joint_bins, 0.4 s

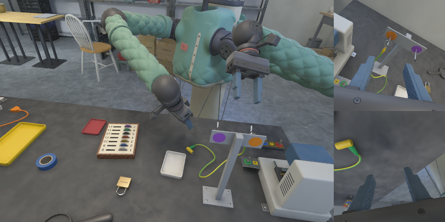R joints 104 -11 -105 74 -42 79 -98, 592 395 86, -49 5 -87, -11 -99 0, 50. L joints -12 86 38 134 50 -98 -95, 587 595 298, 63 52 -58, 73 -64 22, 50. Torso joints 509. Camera 1054 768 560, -56 -59 -58, -74 67 4

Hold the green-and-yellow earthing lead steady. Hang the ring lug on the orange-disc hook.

133 132 130 130 131 132 128 116 128 128 128 128 128 128 128 115 128
